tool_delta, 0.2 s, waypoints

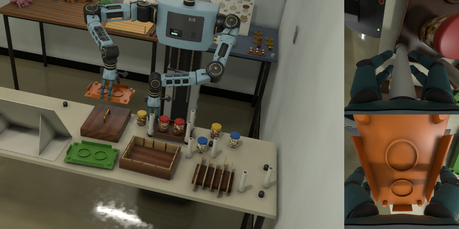R -225 1056 1718, 0 100 0, -22 0 -98, 112, tips 19 -77 124, 19 79 123, -19 79 123, -19 -77 124. L 2 1193 1710, 0 100 -1, 8 -1 -100, 34, tips 19 25 131, 19 -26 131, -19 -24 131, -19 24 131. Base. Camera 1247, 5 56 82, 100 -9 0

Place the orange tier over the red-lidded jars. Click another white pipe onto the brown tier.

R500500499t500523508i500464511m500453511r500533510 L500500481500500500499t500500500i500500500m500499500r500501500 B500500500
